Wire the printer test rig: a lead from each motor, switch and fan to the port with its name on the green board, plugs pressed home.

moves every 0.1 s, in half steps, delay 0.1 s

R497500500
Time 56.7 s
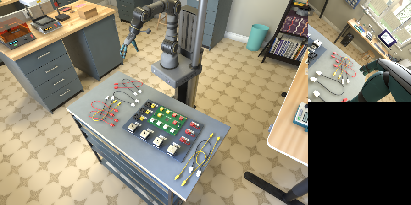C547 R459651488500600500422500438081t513490603i518589604m503590605e526619566

Rm500499500
Ri498500500m500484499
Ri496500500m500463488
Ri496500500m501452468
Ri497500500m502462462
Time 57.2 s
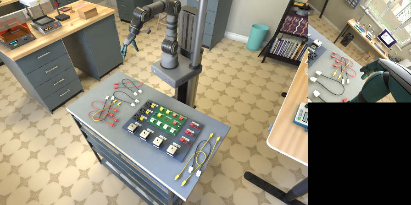C547 R459651488500600500422500438070t513490603i515589604m504555595e526619566

Rm502482471
Rm501495487
Rm500498494
Rm500500496
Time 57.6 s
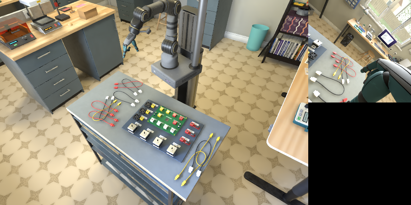C547 R459651488500600500422500438061t513490603i513589604m505537566e526619566

R505506494500502497500t500506501i499495501
R515516487501506493500t500511501i499489501
R531534473502514484500t500512501i500488501
R548550461501522476500t500513500i500487500
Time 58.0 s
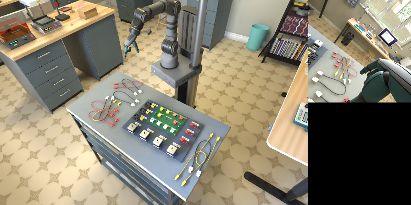C547 R462654485504600500420503441047t513499605i513579605m505537563e525619565

R560564450501528470500t500512500i500488500
R568570446500530467500t500512500i500488500
R568570446499532466500t500503500i500498500
R568568446496532466500t501513499i501489499m500500498
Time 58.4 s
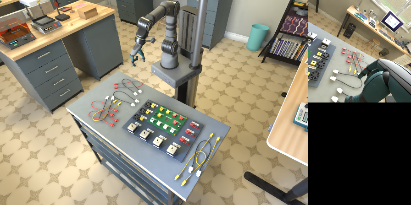C547 R472664478520598499413517454029t513511605i513567605m505537563e524619561

R566568448495532468500t500501500i500497500m500499500
R566568448495532468500t500503500i500495500
R565568449493534469500t500503500i500495500
R564568451492534468500t501519496i502481496m500500498
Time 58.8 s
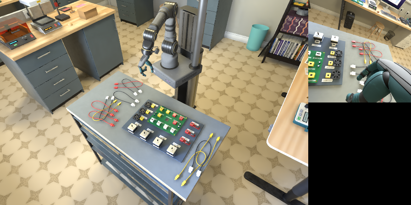C547 R485676468538592491411534471022t513515604i513562605m505536563e521619556

R565568452491534470500t500501500i500501500m500501500
R564566454491534470500t499498501i499505501
R565566452489534471500t499492502
R564566454488536473500
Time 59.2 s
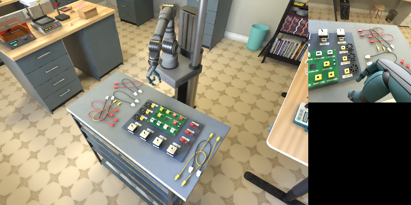C547 R497688459551583477414549488016t513519604i513559605m505537562e518619550

R564566454488536473500i500501500
R563564455487534475500
R554556461489530479500
R541542471491524483500
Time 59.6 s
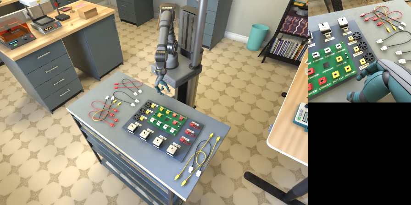C547 R510701449557571458423563503019t512517605i513561606m505537562e515621542

R525526484493516489500
R511512493
R501502498498502499500
hold
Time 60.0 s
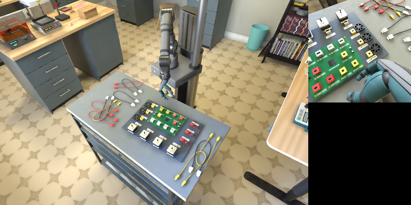C547 R514704446557567452426567506019t512517605i513561606m505537562e515622540

hold
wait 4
R496498502
hold
hold
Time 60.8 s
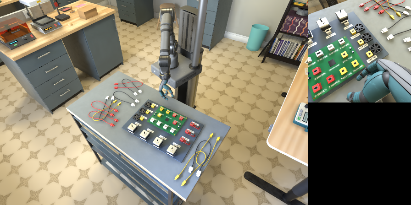C547 R514704446557567452426567506019t512517605i513561606m505537562e515622540

hold
R496500502
R480498502502496501500
R458498505503490505500
R423498508506480512500
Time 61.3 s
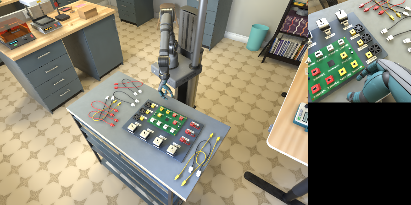C547 R512704447557567453426567505019t512517605i513561606m505537562e515622540

R396500513508474516500
R376498515508470519500
R370500517508470519500
R368504519505470519500
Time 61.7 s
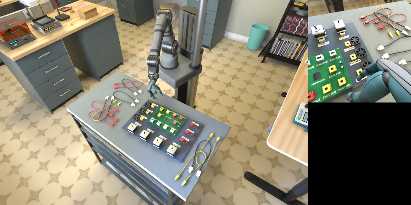C547 R494704449557575465419559496019t512517605i513561606m505537562e511623538

R371508518504470521500
R372516517501472521500
R372524517501472521500
R374532518500474520500
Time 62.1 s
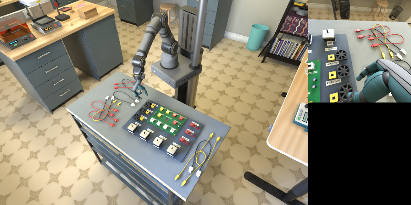C547 R471706452552582477415549482019t512517605i513561606m505537562e503625535

R375534516497474520500
R378534519495476519500
R382534517495478519500
R404528516496482515500
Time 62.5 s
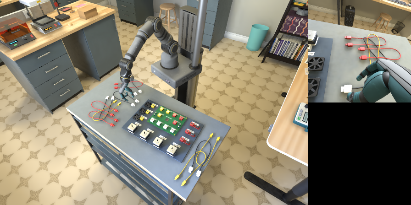C547 R446713456544588484414537466019t512517605i513561606m505537563e491632532

R429520510496486512500
R462510506
R483504502
hold
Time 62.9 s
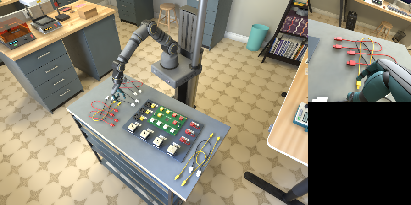C547 R437716457541590486414532460019t512517605i513561606m505537563e486635532

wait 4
R502500501
hold
hold
hold
R503496502494496501500
R506494502487492500500
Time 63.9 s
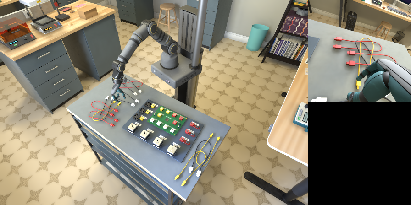C547 R437716457541590485414532460019t512517605i513561606m505537563e486635532

R511494506477488500500
R512496507468484498500
R514500511463480499500
R513502510461480498500
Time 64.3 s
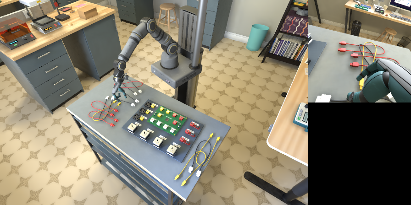C547 R439715458542587476418526449019t512517605i513561606m505537563e485634537

R514506511461478495500
R514506508461478492500
R511504509462476490500
R511504509463476489500
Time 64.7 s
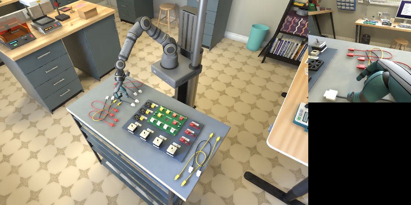C547 R442716459549579463426514434019t512517605i513561606m505537563e476637550

R512504507464474487500
R511506506466476486500
R509506505471480488500
R505506504479486491500
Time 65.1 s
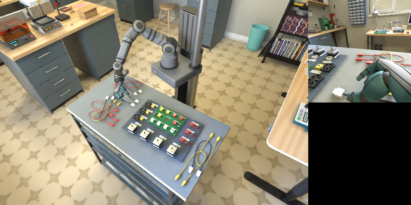C547 R445716460561565455439503421019t512517605i513561606m505537563e464652564

R503504502488490496500
hold
R500500500498498499500
hold
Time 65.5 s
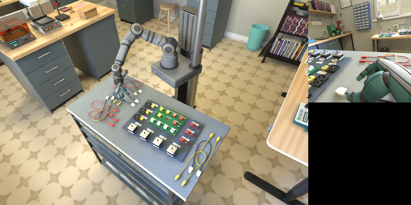C547 R445717460564561454442500418019t512517605i513561606m505537563e462656566

hold
R507502495500502500500
R515506491
R526512483501504498500
R533518478501506498500
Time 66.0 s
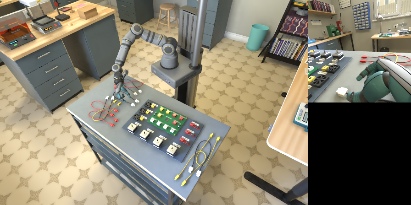C547 R446717459564561454442500419019t512517605i513561606m505537563e462656566

R536524477
R528526481500504500500
R517526488
R511524493
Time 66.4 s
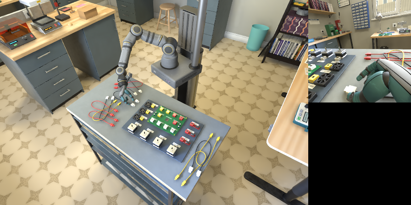C547 R452721455564561452440500420019t512517605i513561606m505537563e461658565

R505520497
R504514498
hold
hold
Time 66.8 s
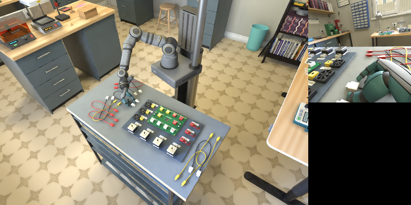C547 R453725454563561452439500421019t513517605i513561606m505537563e460661564

hold
Rt499506500i500495500
hold
Rt499507500
Rt498506499i499494499
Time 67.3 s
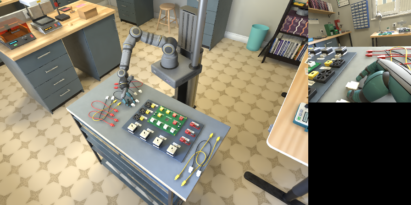C547 R453725454563561451439500421015t514521605i514559606m505537562e460661564

R500504500t498506499i499494499
Rt498506499i499494499
Ri500495500
Rt499504500i500495500
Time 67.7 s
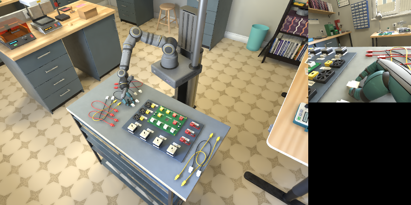C547 R453725454563561451439500421007t514526605i513556605m505537562e460661564

Rt499500500i500498500
Rt499505498i500494498m500500499
Rt500510496i501489496m500500497
Rt500513495i501486495
R502500501t500512496m500500497
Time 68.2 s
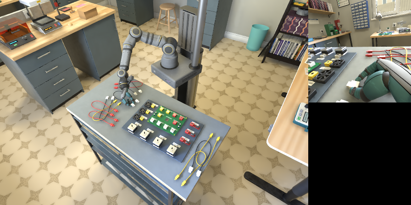C547 R453725454563561451439500421005t514528604i514554605m505537561e460661564

R502492501m500500497
R502478497
R507458488t501509497i502489497m500500497
R510446480t500505499i501493499
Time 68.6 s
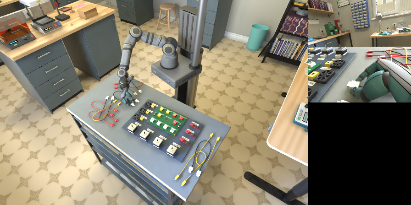C547 R453724454563561452439500421004t513529604i513554605m505537558e460660564

R510448477t500504499i501495499m500500498
R506462482m500500498
R503478490
hold
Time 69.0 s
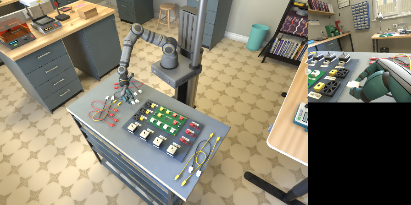C547 R455715451563561452439500421006t513528604i513554605m505537555e463654562

hold
hold
R501492496502496504500
R504480488505490507500
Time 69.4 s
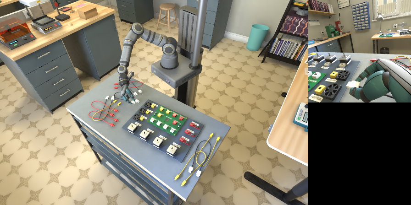C547 R455714450563561452439500420006t513528604i513554605m506537555e463653561

R511462476510482516500
R515450468514474521500
R518448461515470527500
R519456459516468528500
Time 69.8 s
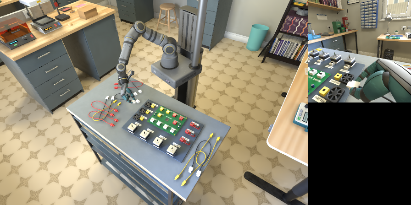C547 R458707445561571466451500413006t513528604i513554605m506537555e469645552

R519470459515468530500
R519482459512468530500t501506498i501494498
R519492459511468531500t501505499i501495499
R521496460509468530500t501506498i501494498
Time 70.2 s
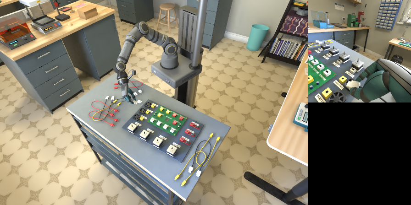C547 R460703440554582481467500406005t513528604i513554605m506537555e472643543

R521496460508468532500t501507498i501493498
R521496460507468531500t501509498i501491498m500500499
R521496460505468532500t500507498i500493498
R522498462502468532500t501508498i501492498
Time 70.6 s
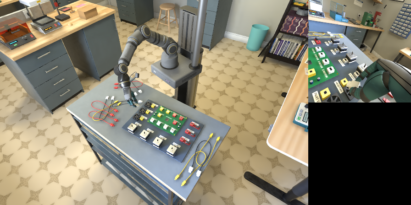C547 R464703433539592495486501401005t514528604i513554605m506537554e475644533

R521498463501468534500t500510497i501490497m500501499
R523498464500468533500t501511496i502489496
R523498464498468532500t500510497i501490497
R523498464497468533500t501511497i502489497
